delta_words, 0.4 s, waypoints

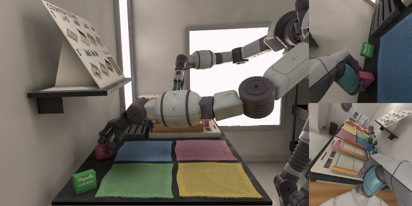R 168 256 1725, -1 100 1, -40 0 -92, 25, tips 21 35 153, 30 81 155, 6 81 155. L -233 383 1048, -52 84 -15, 55 19 -82, 22, tips 21 -34 153, 30 -76 154, 6 -77 154. Base. Camera 434, -1 18 98, 100 4 0

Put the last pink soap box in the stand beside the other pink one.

R right 0 close 1t500500500i500501500m500500500 L right 7 up 19 near 1 close 14t501483495i500511497m500504498 B499500500
